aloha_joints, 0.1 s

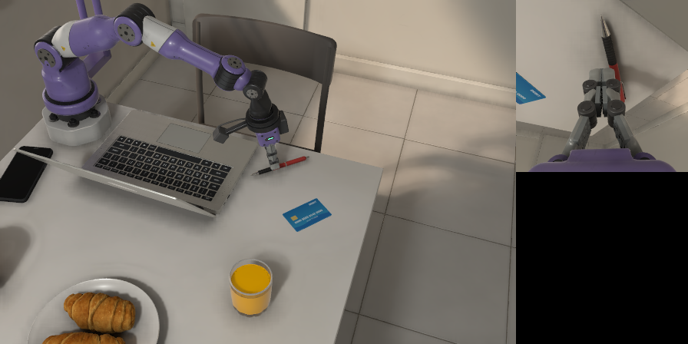R joints 4 57 56 -12 58 -27, 479 1 35, 16 10 -98, -55 84 -1, 0. Camera 733 -826 866, -23 67 -71, 94 34 1
[0.068, 0.993, 0.975, -0.206, 1.004, -0.464, 0.00]

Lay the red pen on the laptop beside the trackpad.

[0.034, 1.072, 0.789, -0.278, 1.134, -0.467, 0.44]
